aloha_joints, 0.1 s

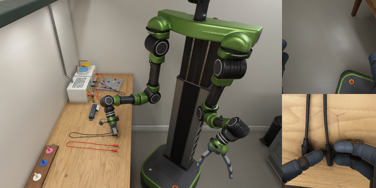R joints 23 -5 110 42 -101 110, 414 -283 0, -10 6 -99, -52 -86 0, 14, tips 0 -16 129, 12 16 130, -12 14 131. L joints 43 -17 144 45 -113 70, 361 361 152, 47 25 -85, 22 -96 -16, 126, tips 0 75 145, 12 -74 147, -12 -74 147. Torso joints 665. Base. Camera 1005 406 961, -64 -51 -58, -64 77 3
[0.759, -0.304, 2.516, 0.792, -1.976, 1.216, 1.00, 0.000, 0.075, 0.145, 0.012, -0.074, 0.147, -0.012, -0.074, 0.147, 0.407, -0.082, 1.912, 0.726, -1.767, 1.923, 0.11, 0.000, -0.016, 0.129, 0.012, 0.016, 0.130, -0.012, 0.014, 0.131, 0.665, 0.000, 0.000, 0.000]

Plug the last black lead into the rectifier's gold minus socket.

[0.756, -0.302, 2.517, 0.791, -1.976, 1.219, 1.00, 0.000, 0.075, 0.145, 0.012, -0.074, 0.147, -0.012, -0.074, 0.147, 0.407, -0.082, 1.903, 0.722, -1.765, 1.920, 0.06, 0.000, -0.013, 0.130, 0.012, 0.012, 0.131, -0.012, 0.009, 0.131, 0.665, 0.000, 0.000, 0.000]
